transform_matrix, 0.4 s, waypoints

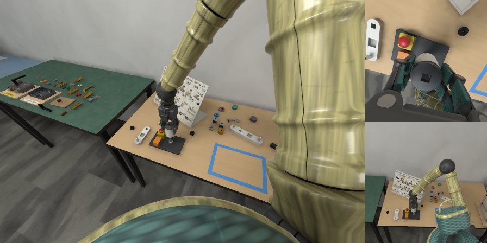R 627 -94 153, 1 0 -100, -57 -82 -1, 54. Base. Head -16 45. Camera 128 -23 698, 68 -19 -71, -27 -96 0
matrix: 0.820 -0.572 0.007 0.627 -0.572 -0.820 0.002 -0.094 0.005 -0.006 -1.000 0.153; gripper: 0.054
base: 0.000 0.000 0.000
head: -0.278 0.786

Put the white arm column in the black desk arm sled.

matrix: 0.820 -0.572 0.008 0.627 -0.572 -0.820 0.002 -0.094 0.006 -0.006 -1.000 0.145; gripper: 0.046
base: 0.001 0.000 0.001
head: -0.276 0.786
